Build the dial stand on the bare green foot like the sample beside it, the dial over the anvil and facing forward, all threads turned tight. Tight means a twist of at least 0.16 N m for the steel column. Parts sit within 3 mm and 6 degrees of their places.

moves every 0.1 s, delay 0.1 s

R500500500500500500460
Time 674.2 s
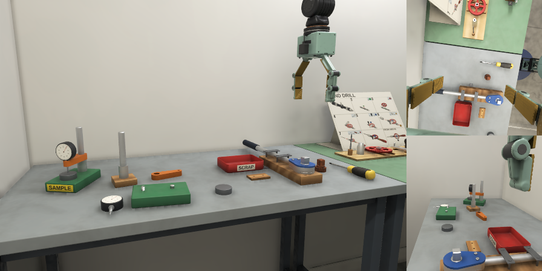C510 R599518526500600500529500404176e631343457

R497498498500499500460
R492496494500498500460
R482497485500495500460
R471501476500492500460
R463505469500489500460
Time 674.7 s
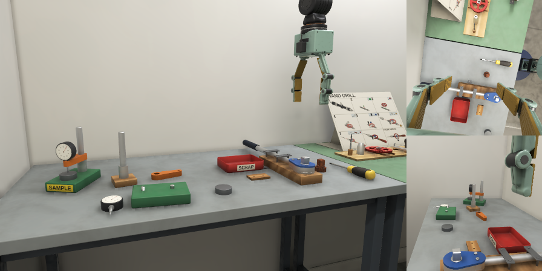C510 R594517522500600500534500406130e629342455

R460508466500488500460
R459510466499488500463
R459512467499489501500
R459513467499489501500
R460513466499488502500
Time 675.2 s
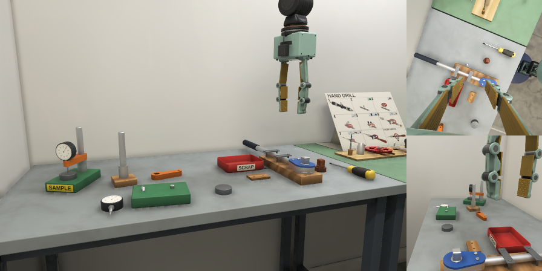C510 R572522504501600501553500415072e615343448

R459514466499488502500
R460515467499488502500
R459517467498488501500
R460517467498489501500
R460518467499489502500
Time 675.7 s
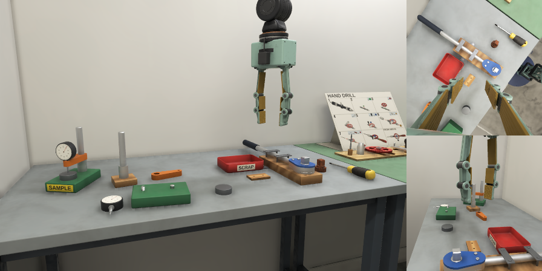C510 R550530487502600501570499429072e599347442

R461519467499488502500
R461520468499488502500
R461522469499488502500
R462523469499489502500
R462526470498489502500
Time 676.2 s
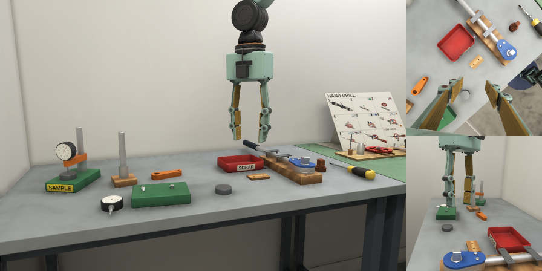C510 R529540469502600501584499446072e581354435

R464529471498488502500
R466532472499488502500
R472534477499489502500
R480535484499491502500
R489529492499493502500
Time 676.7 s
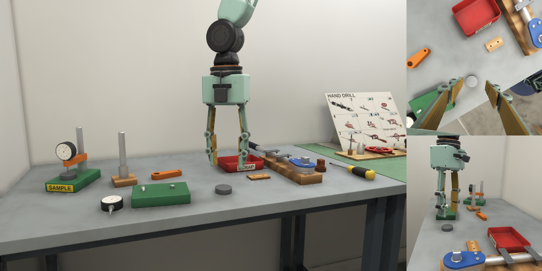C510 R512557455502600500594498465072e562367430

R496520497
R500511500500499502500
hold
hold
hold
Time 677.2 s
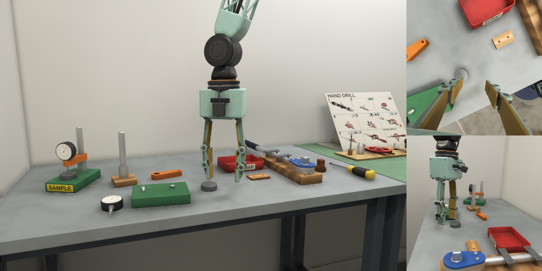C510 R510565454500600500595500469072e556374431

R499500500
R499498500
R498492501
R492486505
R480482513
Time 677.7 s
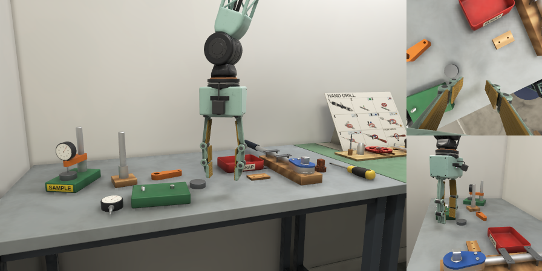C510 R509563454500600500595500469072e557373431

R472489518
R473504517
R481516512
R490518506
R497512502
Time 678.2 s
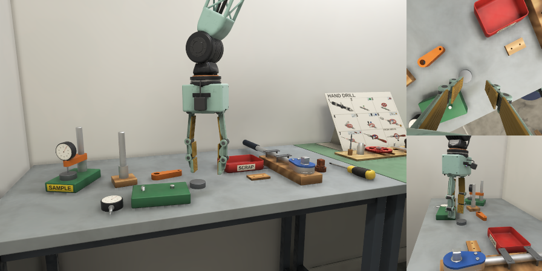C510 R498561461501600500595499469072e554377434

R500506500
hold
hold
hold
R500495500
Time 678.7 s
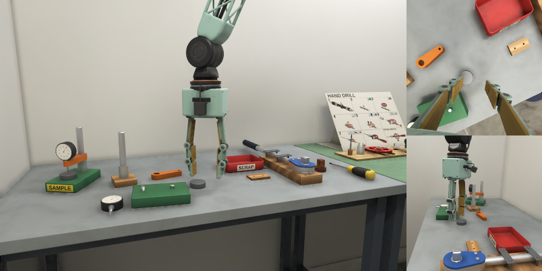C510 R497565462500600500595500469072e553379434

R498489501
R491483506
R484484511
R484499511
R489514507
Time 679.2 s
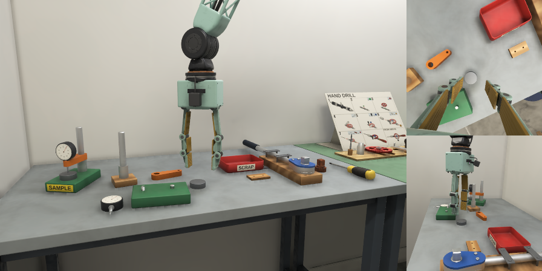C510 R494559464500600500595500469072e554377434

R494519503
R498512501
R500505500
hold
hold
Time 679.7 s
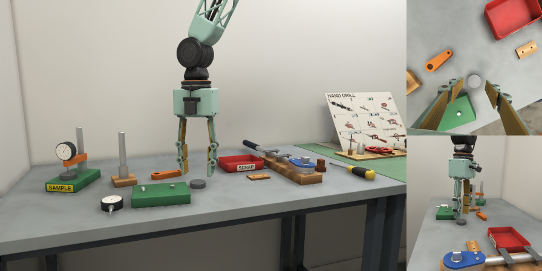C510 R490564466500600500595500469072e551383436

hold
R500505500
R500510500
R500516500
R500517500
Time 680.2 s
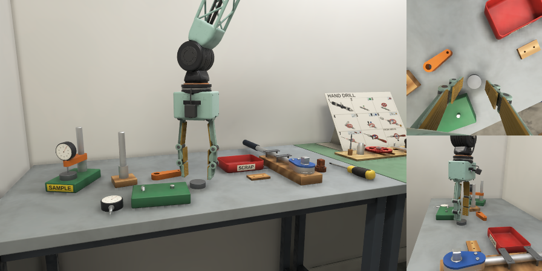C510 R490567466500600500595500469072e550384437

R500515500
R500510500
R500505500
hold
hold
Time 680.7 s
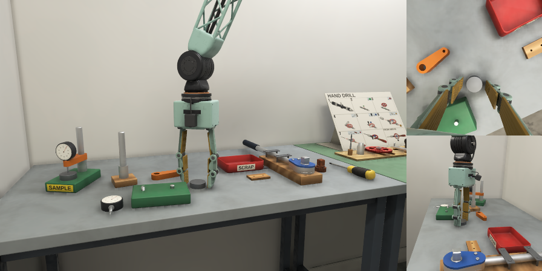C510 R490573466500600500595500469072e547389438

hold
R500500500500500500460
R500500500500500500460
R500500500500500500460
R500500500500500500460
R500500500500500500460
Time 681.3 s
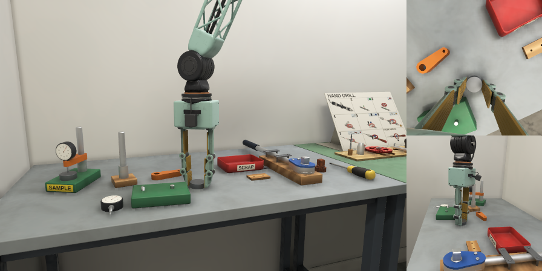C510 R490573466500600500595500469049e547389438

R500500500500500500490
R500496499500499500490
R500490499500497500490
R498480496500494500500
R493471491500492500500
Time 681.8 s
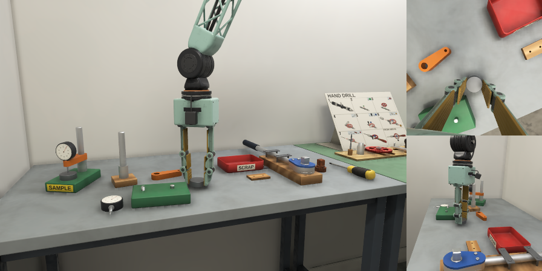C510 R490571466500600500596500472048e548388438

R486466481500489500500
R480468472500488499500
R475477466500487499500
R473486463499487500500
R475497466499488500500
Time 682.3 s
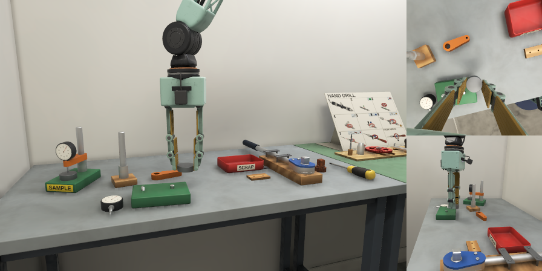C510 R481556453501600501600499493048e549379426

R480508472499490501500
R487514482499493501500
R495513493499496502500
R499508499
R501503501
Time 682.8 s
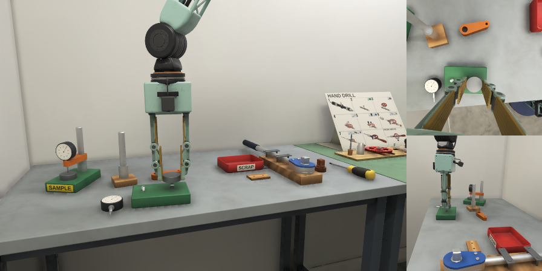C510 R473560442501600501600499507048e543383419

R501500501500500500500
hold
hold
R500502500
R500505500
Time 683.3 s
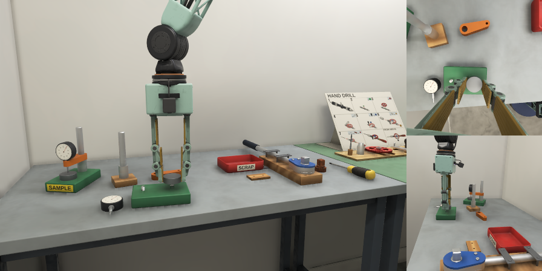C510 R473561443500600500600500508048e543384419

R500507500
R500506500
R500505500
R500506500
R500506500
